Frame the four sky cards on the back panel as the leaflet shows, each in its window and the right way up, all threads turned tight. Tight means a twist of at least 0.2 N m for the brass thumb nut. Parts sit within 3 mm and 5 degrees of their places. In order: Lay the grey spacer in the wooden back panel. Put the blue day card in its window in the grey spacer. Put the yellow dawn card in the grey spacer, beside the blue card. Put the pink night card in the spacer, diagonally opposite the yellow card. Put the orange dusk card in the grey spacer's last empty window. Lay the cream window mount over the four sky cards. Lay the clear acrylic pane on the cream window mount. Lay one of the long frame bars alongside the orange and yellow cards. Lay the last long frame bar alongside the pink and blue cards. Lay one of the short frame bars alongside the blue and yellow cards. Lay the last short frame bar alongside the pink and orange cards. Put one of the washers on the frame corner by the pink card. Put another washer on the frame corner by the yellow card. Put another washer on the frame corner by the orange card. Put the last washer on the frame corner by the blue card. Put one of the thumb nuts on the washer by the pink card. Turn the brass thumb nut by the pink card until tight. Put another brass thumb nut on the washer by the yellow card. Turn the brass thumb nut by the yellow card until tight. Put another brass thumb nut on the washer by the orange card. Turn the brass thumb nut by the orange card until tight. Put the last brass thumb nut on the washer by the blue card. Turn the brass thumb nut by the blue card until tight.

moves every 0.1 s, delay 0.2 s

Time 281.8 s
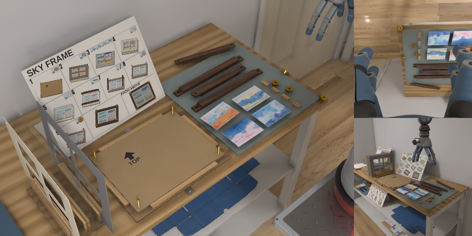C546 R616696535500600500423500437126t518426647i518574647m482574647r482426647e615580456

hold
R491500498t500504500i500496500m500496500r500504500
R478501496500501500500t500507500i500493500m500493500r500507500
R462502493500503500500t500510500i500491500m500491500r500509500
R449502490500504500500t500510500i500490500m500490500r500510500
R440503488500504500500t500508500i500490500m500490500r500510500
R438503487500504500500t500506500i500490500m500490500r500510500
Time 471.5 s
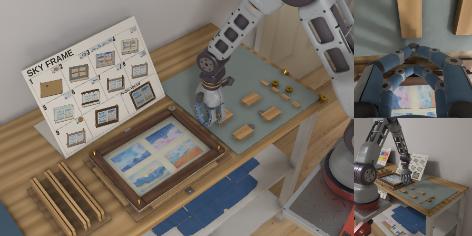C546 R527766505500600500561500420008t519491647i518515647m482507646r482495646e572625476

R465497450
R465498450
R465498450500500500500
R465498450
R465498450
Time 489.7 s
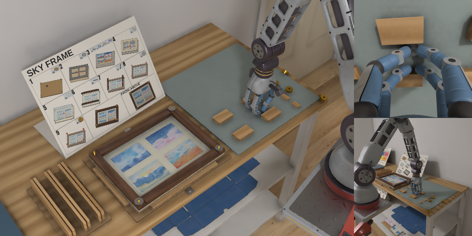C546 R571774528500600500421500439007t518490648i518513648m482510647r482490647e592625495

Rt500510497i500489495m500492496r500508496
Rt500512496i500486494m500490495r500510495
Rt500511495m500490495r500510495
hold
hold
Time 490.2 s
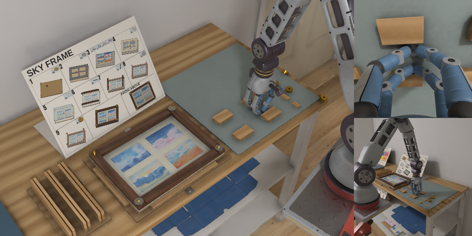C546 R571774528500600500421500439007t518490648i518512647m482506646r482494646e592625495

R497490499
R491479497
R472480490
R452490483
R441495478
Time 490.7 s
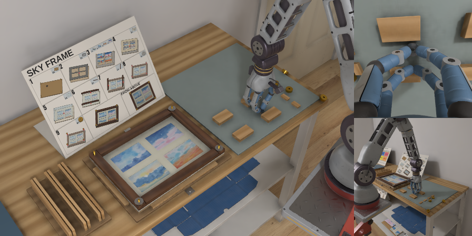C546 R569770527500600500421500439006t518490647i518513647m482506646r482494646e593622492

R439495478
R439495478
R439495478
R439495478
R439496478
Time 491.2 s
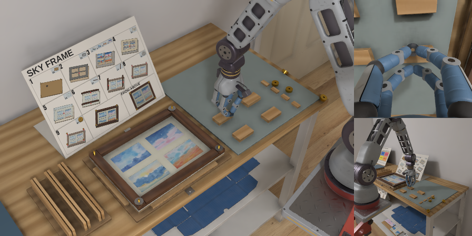C546 R543766518501600501421501439006t518490647i518513648m482506646r482494646e579624482

R439496478
R439495478
R439495479
R439495479
R439496478
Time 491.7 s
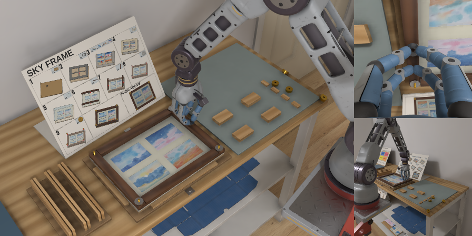C546 R507763504501600500421501439006t518490647i518513648m482506646r482494646e563630475

R439495478
R439496478
R439495478
R439496478
R439495479
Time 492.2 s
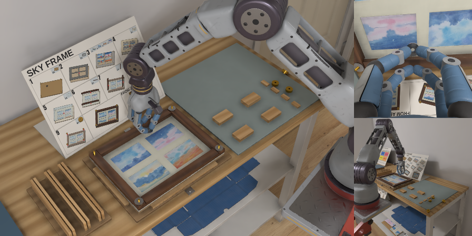C546 R474760493501600500421501439006t518490647i518513648m482506646r482494646e547643468

R442496480
R446496481
R455497484
R467498489
R482498494
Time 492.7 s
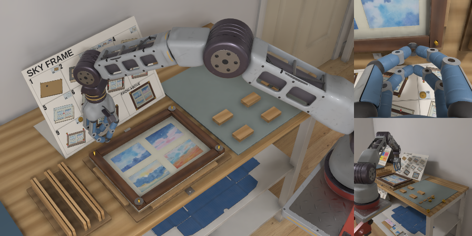C546 R443758481501600500421501439006t518490647i518513648m482506646r482494646e531667462

hold
hold
R500500501500500501500
hold
hold
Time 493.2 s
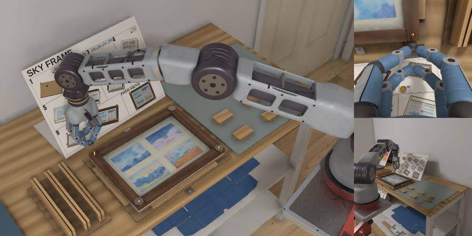C546 R434757478501600500421501439006t518490647i518513648m482506646r482494646e526679461

R504506494
R508511489
R507511490
R504509495
R502506497
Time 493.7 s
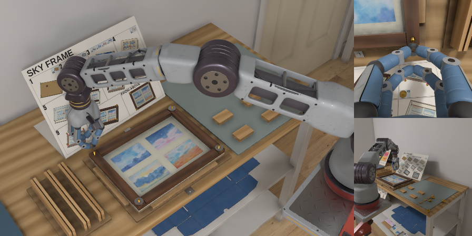C546 R436759476500600500421500439006t518490647i518513648m482506646r482494646e527676460

hold
hold
hold
R500501500
R500503500
R500505501
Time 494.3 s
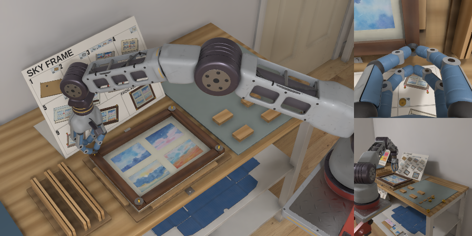C546 R437762474500600500421500439006t518490647i518513648m482506646r482494646e527674459

R500506501
R500506500
R500505499
R500505500
R500505500
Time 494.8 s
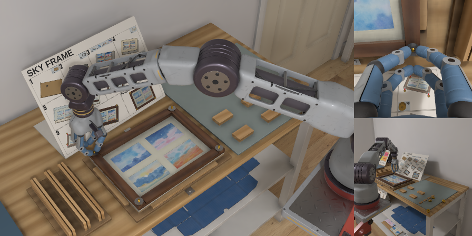C546 R437765474500600500421500439006t518490647i518513648m482506646r482494646e527675459

R500505500
R500500500
hold
hold
hold
hold
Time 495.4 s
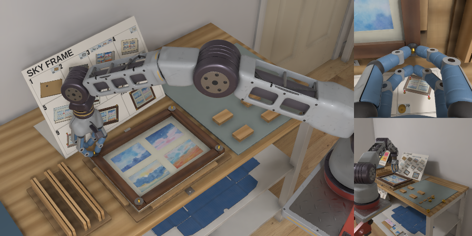C546 R437766474500600500421500439006t518490647i518512647m482506646r482494646e526676459

hold
Rt500510496i500486494m500492496r500508496
Rt500503497i500494496m500499498r500501498
Rt500493499i500504498m500511500r500489500
Rt500487499i500511499m500517501r500483501
Rt500487501i500512501
Rt500493500i500508501
Rt500498500
hold
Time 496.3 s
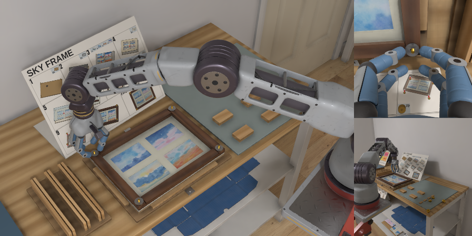C546 R437766474500600500421500439026t518478646i518520646m482520646r482480646e526676459

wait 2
R500496500
R502486501
R508479505500502500500
R526484516500507500500
R542493526500511500500
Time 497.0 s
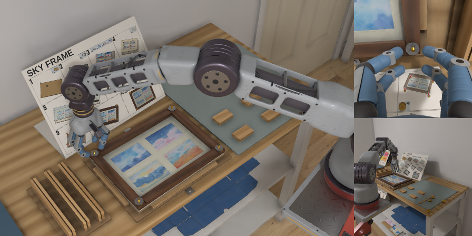C546 R437763475500600500421500439031t518476646i518523647m482523646r482477647e527674459

R551498531500512500500
R552500532499513500500
R553499532499513499500
R553499532500513499500
R552500532501513499500
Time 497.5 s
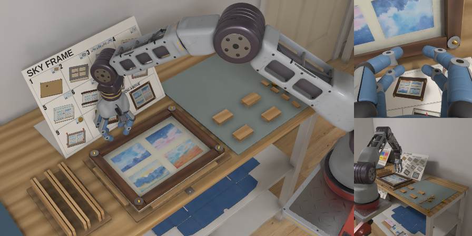C546 R458759487499600500411499454031t518476646i518523647m482523646r482477647e539652466

R552500532500513499500
R552501532500514500500
R553501532500514500500
R552501532500513499500
R552502532500513499500
